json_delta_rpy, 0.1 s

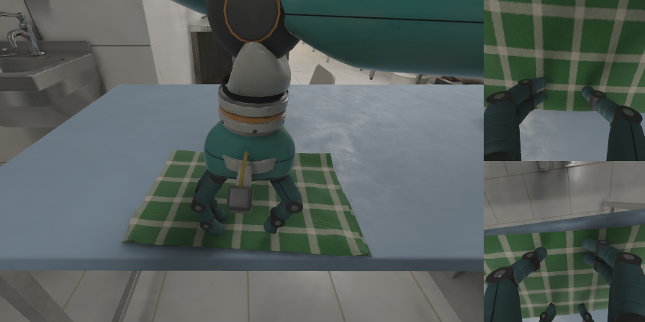R 407 -4 826, 7 3 -100, 7 100 4, 50, tips 0 -34 146, 12 32 147, -12 33 147. L 563 -17 824, -2 -1 -100, 7 100 -1, 49, tips 0 34 146, 12 -33 147, -12 -33 147. Base. Head 0 34. Camera 197 0 1064, 82 0 -57, 0 -100 0

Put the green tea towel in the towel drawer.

{"right": {"position": {"x": 0.0, "y": 0.1, "z": -2.0}, "grip": 0.40}, "left": {"position": {"x": 0.4, "y": 0.0, "z": -2.0}}}
